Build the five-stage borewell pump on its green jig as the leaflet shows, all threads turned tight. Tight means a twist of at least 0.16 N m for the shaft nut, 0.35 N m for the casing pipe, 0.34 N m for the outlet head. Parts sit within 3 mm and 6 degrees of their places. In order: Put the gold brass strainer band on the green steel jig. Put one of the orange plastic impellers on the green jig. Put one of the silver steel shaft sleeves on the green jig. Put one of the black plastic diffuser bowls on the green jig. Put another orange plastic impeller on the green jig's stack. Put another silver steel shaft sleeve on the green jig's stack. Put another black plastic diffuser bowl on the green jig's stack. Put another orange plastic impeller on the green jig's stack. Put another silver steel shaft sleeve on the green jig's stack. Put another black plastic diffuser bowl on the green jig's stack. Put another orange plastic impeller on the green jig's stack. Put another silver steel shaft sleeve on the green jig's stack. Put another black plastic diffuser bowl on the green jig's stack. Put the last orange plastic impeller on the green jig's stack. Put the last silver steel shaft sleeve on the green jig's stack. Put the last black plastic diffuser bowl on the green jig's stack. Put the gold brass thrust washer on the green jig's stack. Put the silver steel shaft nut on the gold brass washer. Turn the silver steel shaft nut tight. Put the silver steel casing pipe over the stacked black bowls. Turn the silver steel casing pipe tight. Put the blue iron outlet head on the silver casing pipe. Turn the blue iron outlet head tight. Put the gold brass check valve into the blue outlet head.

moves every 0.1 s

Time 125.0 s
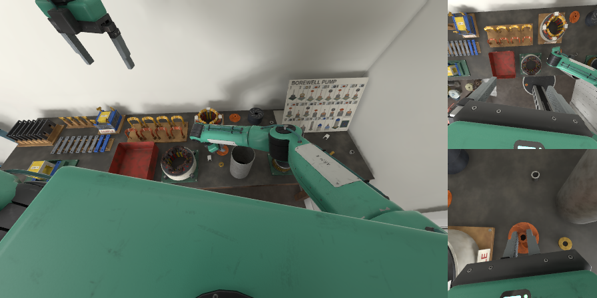C560 R501684358550586512524500403019e550601314 L425559351500600501598500482110e361503282

R501485499e502489506
R501470499501499500500e508482510
R501456500500493500500
R501449499500486500500
R502445500500482500500
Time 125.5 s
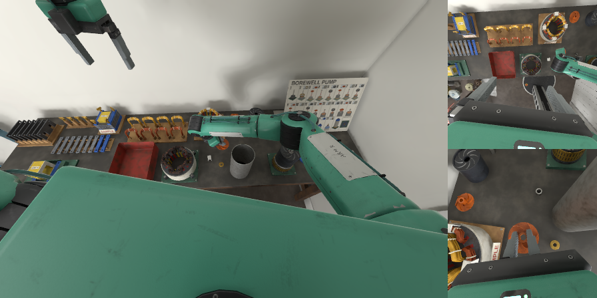C560 R500665358547586520537501407019e558592319 L425560351500600501598500482110e361503282

R503445499500481499500
R510449497499481499500
R519452495499481500500e536466508
R531459492500482500500e547467504
R541467489500482500500e553470499
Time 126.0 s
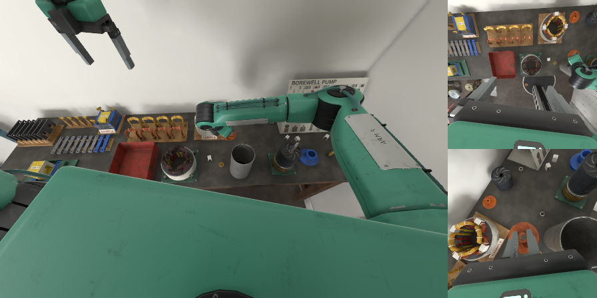C560 R510641356538586535567501426019e576574323 L425559351500600501598500482110e361503282

R547477487499481500500e557474493
R550482486499481500500
R550486486500482500500
R550486486500482500500
R550485485500481500500
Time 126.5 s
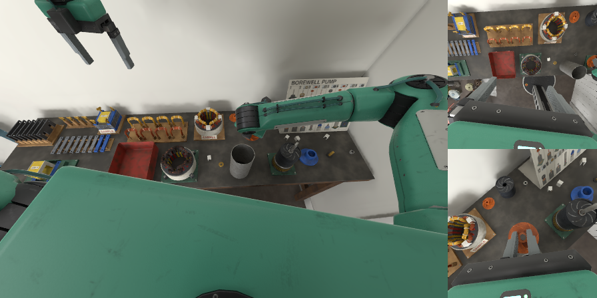C560 R535632349524586546588501453019e608561315 L424559351500600501598500482110e361504282

R550486485499481500500
R550486486499482500500
R550486486500482500500
R549486486500481500500
R549486485500481500500
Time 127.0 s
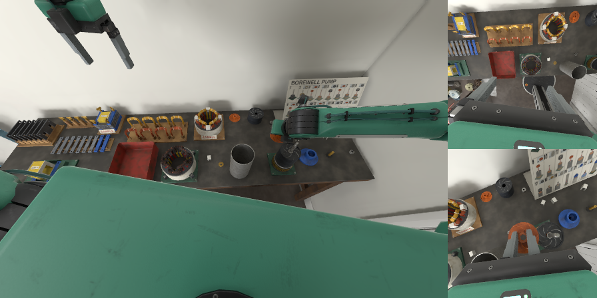C560 R561625342507586551599500486019e639552291 L424559351500600501598500482110e360504282

R548490486500482500500
R543495487500484500500e534492440
R532505490500488500500
R522512493500492500500
R511514497
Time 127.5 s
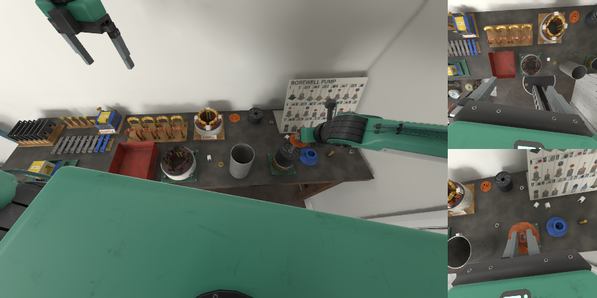C560 R579626338495586551600500509019e656550263 L424559351500600501598500482110e360504283

R504510499
R500505499
hold
hold
hold
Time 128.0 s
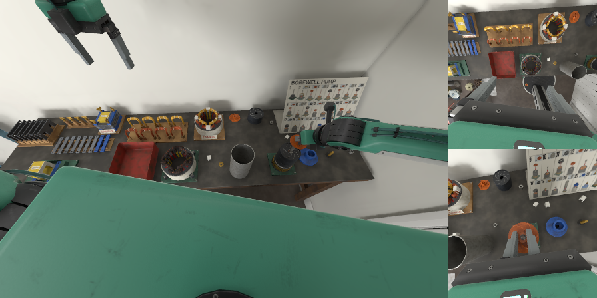C560 R579628338495586551600500509019e656551262 L424559351500600501598500482110e360504283

hold
hold
R499499499
R499500499
R499500499
hold
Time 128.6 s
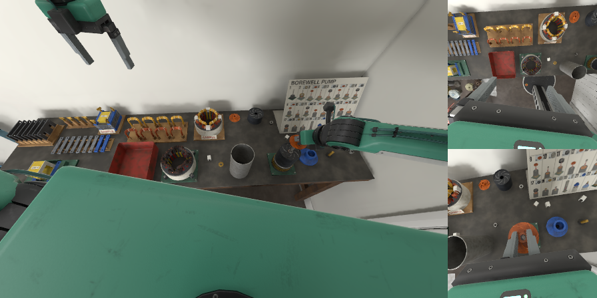C560 R579629338495586551600500509019e656551263 L424559351500600501598500482110e360504283

R500499499500499500500
hold
R500500499
R500502499
R500504499
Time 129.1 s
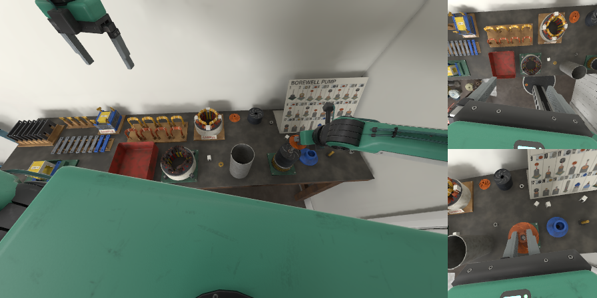C560 R579629338495586551600500510019e656552263 L424559351500600501598500482110e360504283

R500505499
R500505499
R500505499
R501505499
R501505499
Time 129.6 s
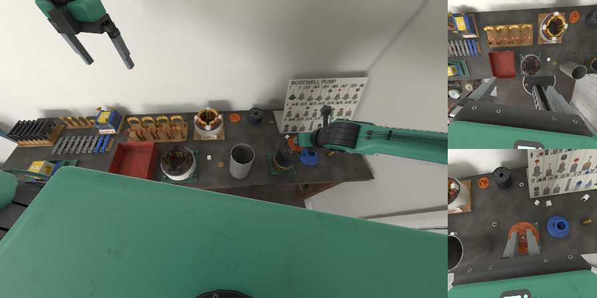C560 R579632338495586551600500510019e656553263 L424559351500600501598500482110e360504283

R500505499
R500505499
R500505499
R500505499
R499505499
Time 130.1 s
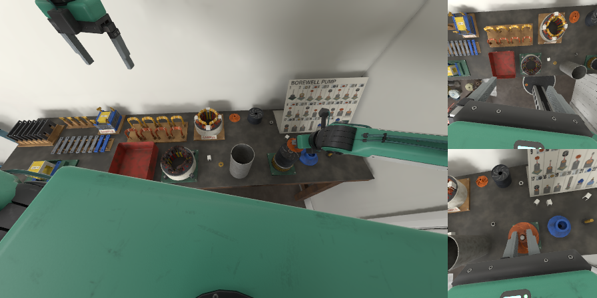C560 R579636338495586551600500510019e655555264 L424559351500600501598500482110e360504283

R500505499
R500504499
hold
hold
hold
R500510499
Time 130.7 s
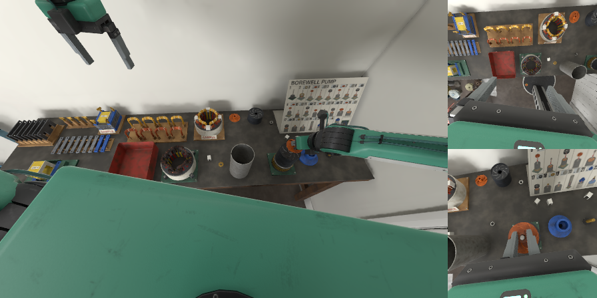C560 R579637338495586551600500510019e655556265 L424559351500600501598500482110e360504283

R500520499
R500524499
R500520499
R500514498
R500508498
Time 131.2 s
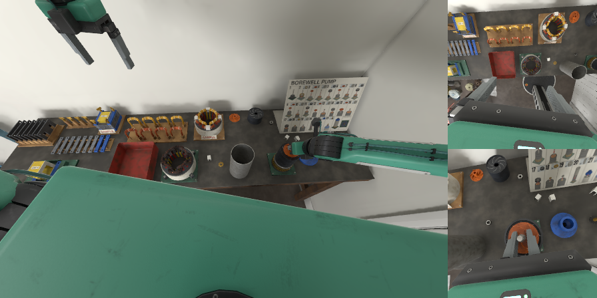C560 R579647338495586551600500510019e654561267 L424559351500600501598500482110e360504283

R500503499
hold
hold
R500500499500500500511
hold
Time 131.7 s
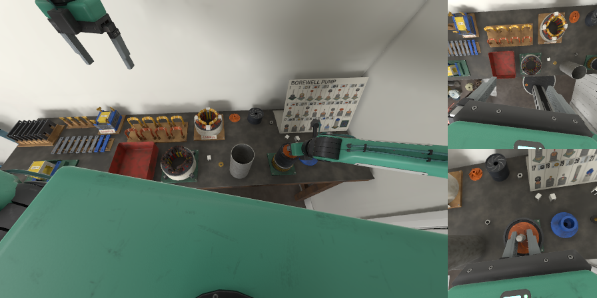C560 R579648338495586551600500510030e654562267 L424559351500600501598500482110e360504283

hold
hold
R500496499500500500506
R500485499
R500471499500501500500e503482497
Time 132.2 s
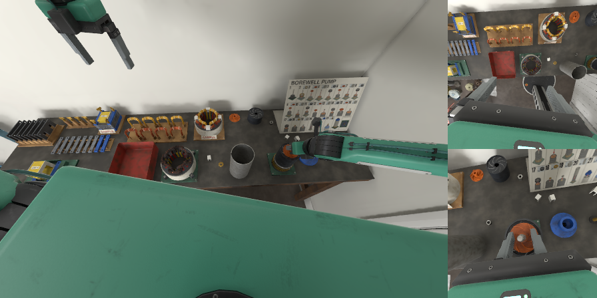C560 R578645338495586551600500509036e654560266 L424559351500600501598500482110e360504283

R502458499500506500500
R506451500500511500500
R519457502500514500500
R534469505500515499500
R546491507500516499500
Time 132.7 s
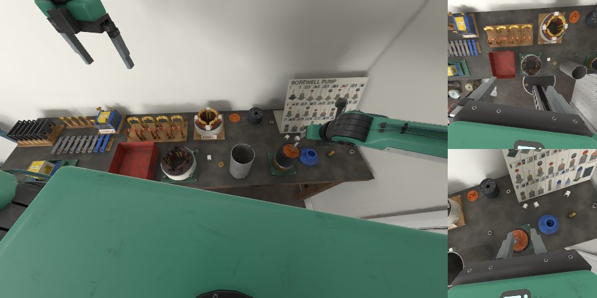C560 R589625339506586551599500488036e657551260 L424559351500600501598500482110e361504283

R551510508500515500500
R552521508500515500500
R551523507500515500500e504507487
R550523507500515499500e503505493
R550523507501515499500e501505495
